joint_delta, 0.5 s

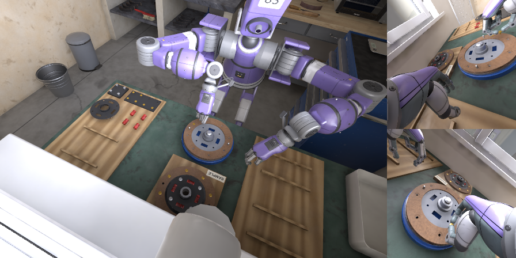R joints 129 41 -91 141 57 -93 96, 418 -65 65, -2 -1 -100, 100 7 -3, 0, tips 18 35 106, 19 56 107, 6 44 66, -10 41 59. L joints 142 65 -109 113 95 -48 1, 522 188 72, 0 0 -100, -69 72 0, 43, tips 14 -18 124, 23 -75 126, 6 -76 126, -10 -40 66. Torso joints 287. Base. Camera 960 51 730, -57 -17 -80, -38 92 7

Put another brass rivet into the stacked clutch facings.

R475467485521472466562499t500502499i500497498m500500500r500500500 L500500500500501500499501t500500500i500499500m500500500r500500500 B500500500
